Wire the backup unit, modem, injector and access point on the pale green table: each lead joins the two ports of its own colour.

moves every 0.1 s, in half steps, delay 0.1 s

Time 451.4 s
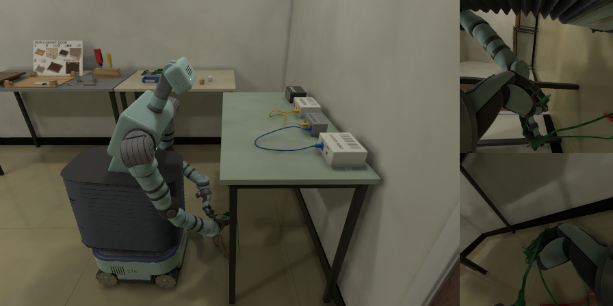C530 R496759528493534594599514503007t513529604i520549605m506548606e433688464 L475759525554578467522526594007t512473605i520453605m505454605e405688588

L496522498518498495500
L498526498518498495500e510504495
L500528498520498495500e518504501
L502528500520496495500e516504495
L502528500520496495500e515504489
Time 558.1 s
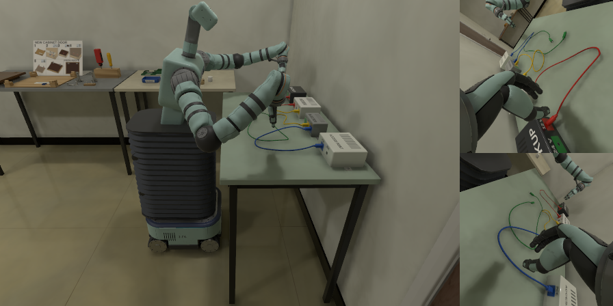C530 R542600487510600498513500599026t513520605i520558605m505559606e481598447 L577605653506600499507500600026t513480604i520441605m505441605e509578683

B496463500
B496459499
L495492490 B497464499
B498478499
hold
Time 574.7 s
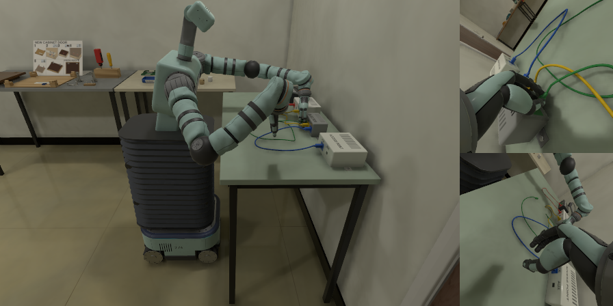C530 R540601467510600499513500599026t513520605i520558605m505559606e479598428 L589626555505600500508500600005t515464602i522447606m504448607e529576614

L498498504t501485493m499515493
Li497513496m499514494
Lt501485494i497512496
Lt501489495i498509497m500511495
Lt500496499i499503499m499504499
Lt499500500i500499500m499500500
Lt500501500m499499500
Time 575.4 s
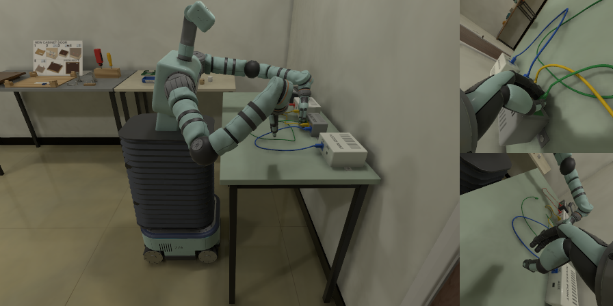C530 R540601467510600499513500599026t513520605i520558605m505559606e479598428 L589626555505600500508500600007t515466603i522446607m505447608e529576615

Lt500502500i499498500m499498500
Lt500502500m499498499
Lt499507500i499496499m500494498
Lt498511501i499494499m500494498
Li499495498m501496498
Li499499499m501499499
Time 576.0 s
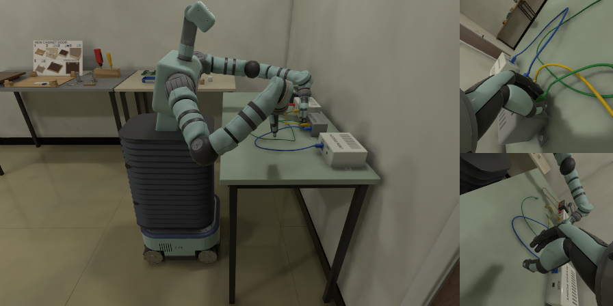C530 R540601467510600499513500599026t513520605i520558605m505559606e479598428 L590626556505600500508500600018t515472603i521442606m505441606e529576615

L496494502t499504501
L494488502m500501500
L492476502i500501500
L482454501
L472432502
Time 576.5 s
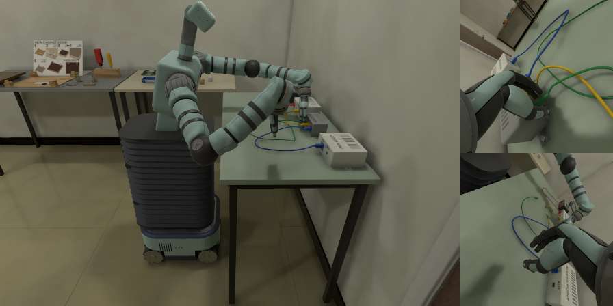C530 R540601467510600499513500599026t513520605i520558605m505559606e479598428 L589624556505600500507500600027t513480605i520441605m505441605e529575616

L462422502
L456424502
L464442502
L476464501
L488484501
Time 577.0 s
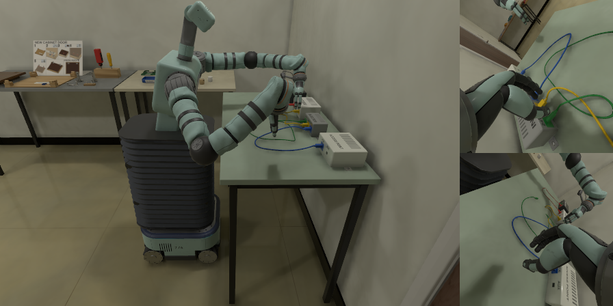C530 R540600467510600499513500599026t513520605i520558605m505559606e479598428 L580606555506600500507500600027t513480605i520441605m505441605e528566627

L494494502
L496496502
hold
L498498502t500496500i500501501m500503500
L502508502500498500500i500504501m500504500
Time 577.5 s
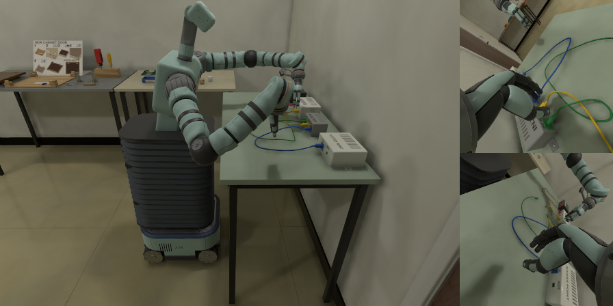C530 R540601467510600499513500599026t513520605i520558605m505559606e479598428 L579604555505600500508500600027t513480605i520441605m505441605e528565628

L508520500500496502500i500504500
L518538499500494502500t500496499i500502499
L528554498500492502500t500499500i500502500
L530560498498492502500i500501500
L526558499498492502500
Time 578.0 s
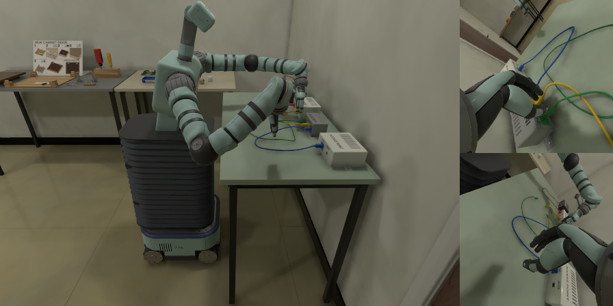C530 R540601467510600499513500599026t513520605i520558605m505559606e479598428 L584615555503600500503500600018t513475604i520444605m505445605e528570623

L518548499500494502500
L508536500500496500500
L500520500
L498508502
hold
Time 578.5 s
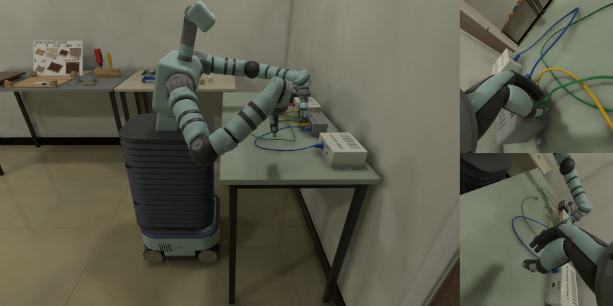C530 R540601467510600499513500599026t513520605i520558605m505559606e479598428 L588626554501600500498501600018t513476605i520445605m505445605e529577617

L496500502
L496498502t500496500i500503500m500503500
Lt500494500i500505500m500505500
Lm500505500
Lt500494500i500505500m500505500
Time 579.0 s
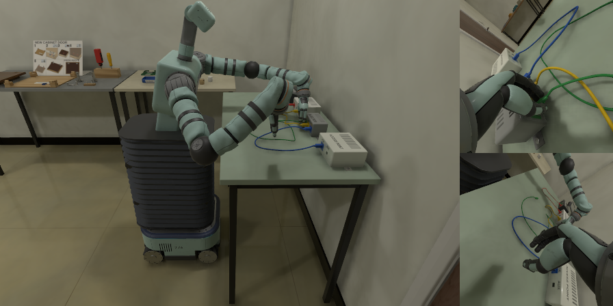C530 R540601467510600499513500599026t513520605i520558605m505559606e479598428 L588626554502600500498500600012t513472605i520448605m505448605e529577617

Lt500500499i500505500m500505500
Li500505500m500500499
Lt500493498i500502499m500502499
Lt501485496i499503498m500505497
Lt502478493i498506497m499509497
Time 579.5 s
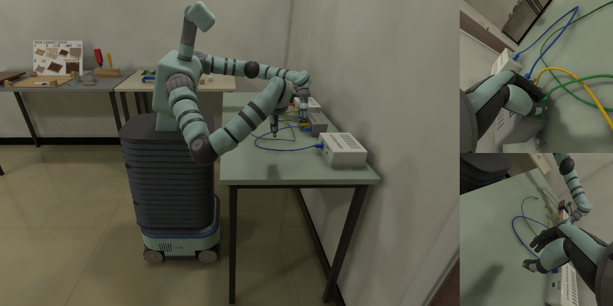C530 R540601467510600499513500599026t513520605i520558605m505559606e479598428 L588626554502600500498500600008t513472605i520452606m505450605e529577617

Lt502478492i498508497m499510496
Li498509497
Lt502480492m500510495
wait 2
Lt504469484i497514493m499515492
L500498502t507458472i496521489m498521487
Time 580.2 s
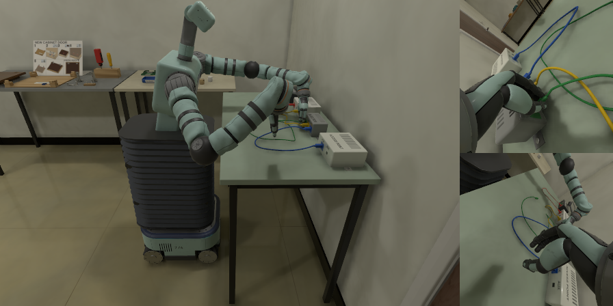C530 R540601467510600499513500599026t513520605i520558605m505559606e479598428 L588626554502600500498500600006t513470605i520452605m506451605e529577617

L502498504t507458470i496522488m497522486
L506496506t506457470
L510498507t506458471
L513498509
L513498511
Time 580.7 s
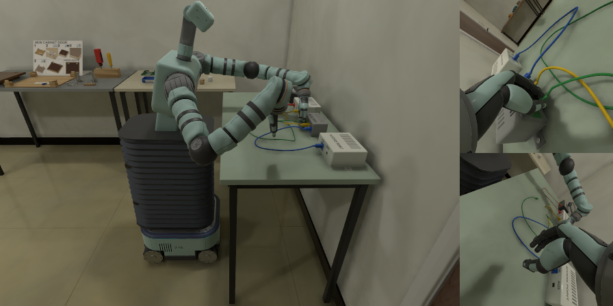C530 R539600467510599499513500599026t513520605i520558605m505559606e479598428 L589626555501600499499501600004t515468604i520452605m506451605e529578615

L513498509
hold
hold
hold
L508498508t504461473i495521489m498521487
L506498508t503467480i496518492m498518490
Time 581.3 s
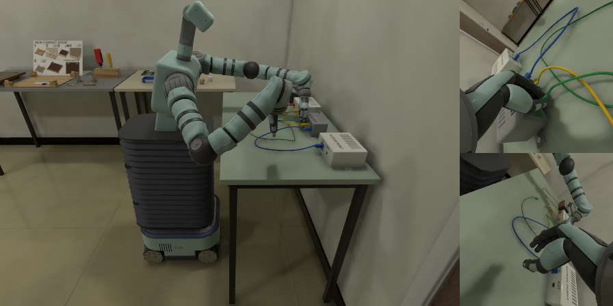C530 R540600467510599499513500599026t513520605i520558605m505559606e479598428 L589626555501600499500501600004t515467604i520451605m506450606e529578614

L500498506t502470484i496516493m499516491
L496498504t501473486i496514494m498515492
L494496502t501475488i497513495m499514493
L496496502t502477489i498512495m503513494
Lt502478490m500512494
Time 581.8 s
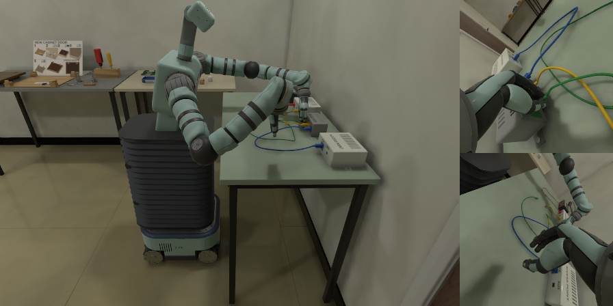C530 R540601467510600499513500599026t513520605i520558605m505559606e479598428 L589626555502600499499501600005t513468604i520451605m505450606e529577617

Lt502478491i498511496
Lt502479491
Li498510496m499511495
Lt501484493i498507497m499508496
Lt500494498i499502499m500503499
Lt500501500i500499500m500499500
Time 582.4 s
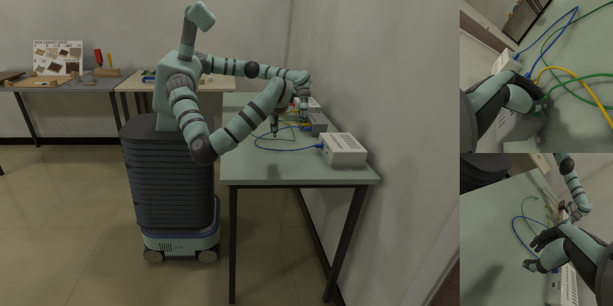C530 R540601467510600499513500599026t513520605i520558605m505559606e479598428 L589626555502600500498500600006t514469605i520451605m506449606e529577617

Lt500501500i500499500m500499500
Lt500501500i500498500m500498500
Lt500502500i500498500m500498500
Lt500506500i500494500m500495500
Lt500510499i500492500m500492499
Lt500508499m500495499
Lt500505500
